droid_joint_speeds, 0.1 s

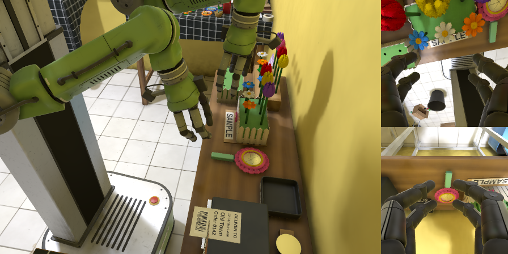R joints -38 -47 63 94 134 111 82, 374 -22 870, 36 7 -93, -14 99 2, 26, tips 18 -21 146, 18 21 147, -18 21 147, -18 -21 147. L joints -9 -36 92 54 61 -149 152, 419 142 915, -6 1 -100, -14 -99 0, 84, tips 18 50 147, 18 -50 147, -18 -50 147, -18 50 147. Torso joints 712. Base. Camera 479 -494 1313, -20 71 -67, 96 27 0

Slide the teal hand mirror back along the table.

[-0.20, -0.07, -0.36, 0.22, 0.08, -0.62, 0.44, 0.79, 0.000, 0.000, 0.000, 0.000, 0.000, 0.000, 0.000, 0.000, 0.000, 0.000, 0.000, 0.000, -0.60, 0.35, -0.10, -0.25, -0.25, 0.28, 0.17, 0.33, 0.000, 0.000, 0.000, 0.000, 0.000, 0.000, 0.000, 0.000, 0.000, 0.000, 0.000, 0.000, 0.000, 0.000, 0.000, 0.00]
